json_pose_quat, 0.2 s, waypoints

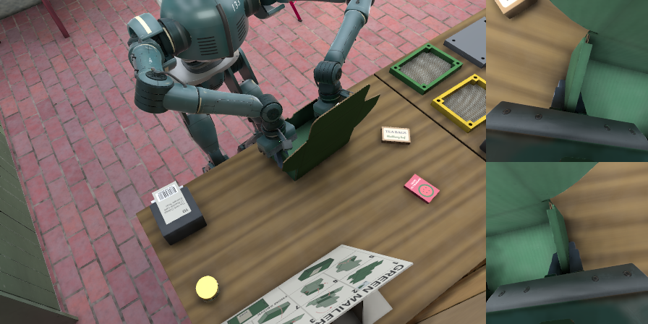R 515 -72 33, 29 1 -96, 3 -100 0, 9. L 507 148 21, 28 2 -96, 4 -100 -1, 9. Base. Camera 970 -435 957, -49 24 -84, 57 82 -9
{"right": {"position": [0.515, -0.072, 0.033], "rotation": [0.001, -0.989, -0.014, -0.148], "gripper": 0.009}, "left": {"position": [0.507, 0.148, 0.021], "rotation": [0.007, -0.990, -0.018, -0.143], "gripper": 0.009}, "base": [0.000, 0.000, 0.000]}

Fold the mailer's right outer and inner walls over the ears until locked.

{"right": {"position": [0.517, -0.074, 0.013], "rotation": [-0.008, -0.990, -0.011, -0.144], "gripper": 0.007}, "left": {"position": [0.507, 0.151, 0.000], "rotation": [0.013, -0.989, -0.017, -0.144], "gripper": 0.000}}
